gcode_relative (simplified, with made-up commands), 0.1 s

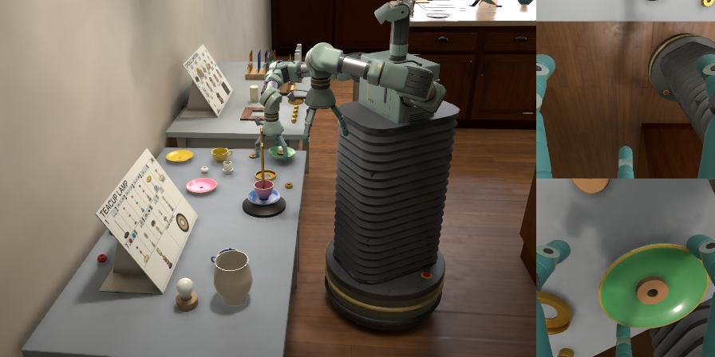R 450 -238 784, -2 0 -100, -99 17 2, 128, tips 0 -69 148, 66 34 146, -65 34 147. L 503 258 1071, 0 0 -100, 0 -100 0, 142, tips 0 82 147, 71 -41 147, -71 -41 147. Base. Camera 1242 1590 1704, -34 -82 -47, -92 40 -3

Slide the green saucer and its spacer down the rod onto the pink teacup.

T1 G91 G1 X4.7 Y7.0 Z15.0 A0.0 B0.0 C-3.5 S113.2
